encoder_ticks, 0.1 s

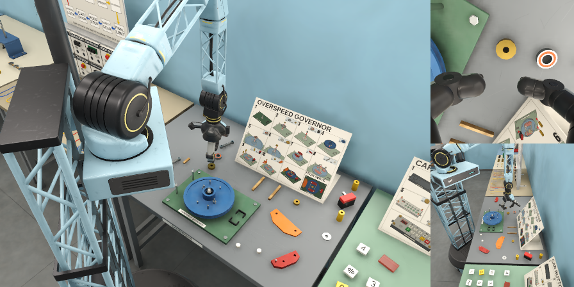R joints -51 64 -1 117 1 -1 -17, 385 379 91, 0 -1 -100, 41 91 -1, 34, tips 0 -31 158, 30 125 157, 0 27 160, -30 124 158. Torso joints 812. Base. Camera 132 -741 1151, 17 73 -66, 97 -22 0
1473,2779,2039,3380,2062,2038,1859,34,0,-31,158,30,125,157,0,27,160,-30,124,158,812,0,0,2048

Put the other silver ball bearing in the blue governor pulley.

1467,2786,2038,3356,2031,2054,1829,34,0,-30,158,30,125,156,0,27,160,-30,125,157,812,0,0,2048
